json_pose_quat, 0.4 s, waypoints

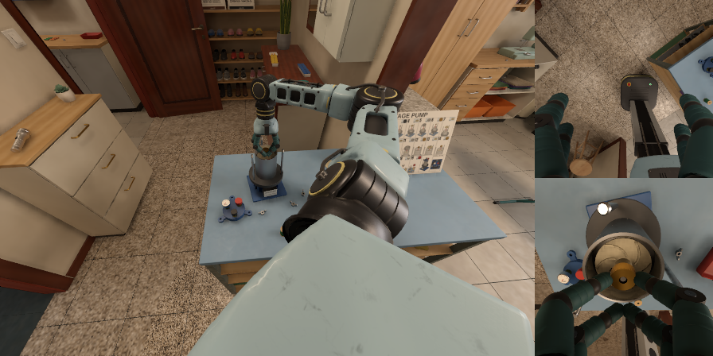R 384 -497 236, -11 14 -98, -79 -62 0, 20, tips 18 -19 131, 19 17 131, -19 5 127, -19 -7 127. L 440 181 560, 0 0 -100, 0 -100 0, 112, tips 19 66 131, 19 -66 131, -19 -66 131, -19 66 131. Base. Head -57 50. Camera 96 -66 697, 35 -54 -77, -83 -55 0
{"right": {"position": [0.384, -0.497, 0.236], "rotation": [0.040, -0.895, 0.437, 0.081], "gripper": 0.020, "thumb": [0.018, -0.019, 0.131], "index": [0.019, 0.017, 0.131], "middle": [-0.019, 0.005, 0.127], "ring": [-0.019, -0.007, 0.127]}, "left": {"position": [0.440, 0.181, 0.560], "rotation": [0.001, -1.000, 0.000, 0.001], "gripper": 0.112, "thumb": [0.019, 0.066, 0.131], "index": [0.019, -0.066, 0.131], "middle": [-0.019, -0.066, 0.131], "ring": [-0.019, 0.066, 0.131]}, "base": [0.000, 0.000, 0.000], "head": [-0.988, 0.870]}

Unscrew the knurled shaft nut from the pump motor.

{"right": {"position": [0.378, -0.513, 0.237], "rotation": [-0.003, -0.995, -0.055, 0.089], "gripper": 0.005, "thumb": [0.018, -0.008, 0.127], "index": [0.019, -0.001, 0.124], "middle": [-0.019, 0.000, 0.124], "ring": [-0.019, -0.002, 0.125]}}
